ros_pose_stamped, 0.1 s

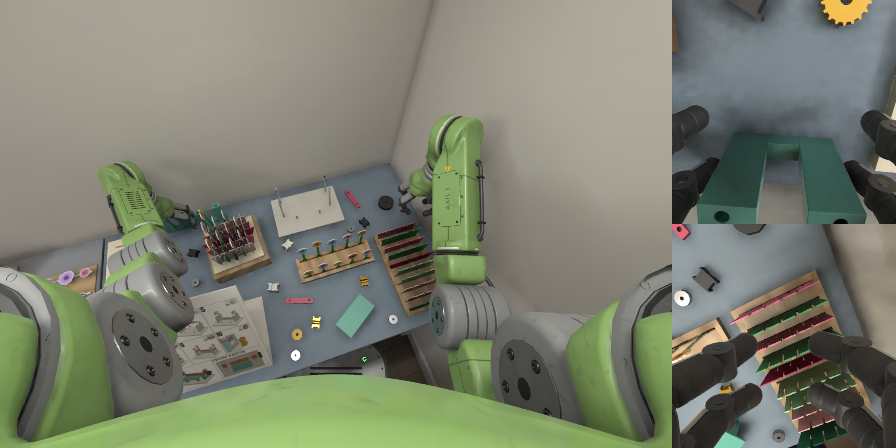R 483 -213 222, 5 1 -100, -11 -99 -2, 30, tips 18 -23 146, 18 23 146, -18 23 146, -18 -23 146. L 510 520 47, 0 -1 -100, -37 93 -1, 93, tips 18 55 147, 18 -54 147, -18 -47 146, -18 46 146. Base. Head 0 62. Camera 98 2 846, 47 0 -88, 0 -100 0
right_pose: {position: {x: 0.4835, y: -0.2132, z: 0.2221}, orientation: {x: -0.998, y: 0.053, z: -0.027, w: 0.007}}
right_gripper: {position: 0.0303}
right_thumb: {thumb_x: 0.0184, thumb_y: -0.0233, thumb_z: 0.1463}
right_index: {index_x: 0.0184, index_y: 0.0230, index_z: 0.1463}
right_middle: {middle_x: -0.0184, middle_y: 0.0230, middle_z: 0.1463}
right_ring: {ring_x: -0.0184, ring_y: -0.0229, ring_z: 0.1463}
left_pose: {position: {x: 0.5103, y: 0.5204, z: 0.0472}, orientation: {x: 0.191, y: -0.982, z: 0.004, w: 0.002}}
left_gripper: {position: 0.0935}
left_thumb: {thumb_x: 0.0184, thumb_y: 0.0551, thumb_z: 0.1469}
left_index: {index_x: 0.0184, index_y: -0.0544, index_z: 0.1469}
left_middle: {middle_x: -0.0184, middle_y: -0.0474, middle_z: 0.1459}
left_ring: {ring_x: -0.0184, ring_y: 0.0463, ring_z: 0.1461}
base: {forward: 0.0000, left: 0.0000, turn_left: 0.000}
head: {pan: 0.000, tilt: 1.081}

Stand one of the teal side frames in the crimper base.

right_pose: {position: {x: 0.4836, y: -0.2135, z: 0.2219}, orientation: {x: -0.998, y: 0.054, z: -0.026, w: 0.008}}
right_gripper: {position: 0.0306}
right_thumb: {thumb_x: 0.0184, thumb_y: -0.0235, thumb_z: 0.1463}
right_index: {index_x: 0.0184, index_y: 0.0239, index_z: 0.1461}
right_middle: {middle_x: -0.0184, middle_y: 0.0239, middle_z: 0.1461}
right_ring: {ring_x: -0.0184, ring_y: -0.0238, ring_z: 0.1461}
left_pose: {position: {x: 0.5095, y: 0.5204, z: 0.0578}, orientation: {x: 0.190, y: -0.982, z: 0.003, w: 0.001}}
left_gripper: {position: 0.0938}
left_thumb: {thumb_x: 0.0184, thumb_y: 0.0545, thumb_z: 0.1471}
left_index: {index_x: 0.0184, index_y: -0.0547, index_z: 0.1469}
left_middle: {middle_x: -0.0184, middle_y: -0.0366, middle_z: 0.1452}
left_ring: {ring_x: -0.0184, ring_y: 0.0356, ring_z: 0.1452}
base: {forward: 0.0000, left: -0.0001, turn_left: 0.000}
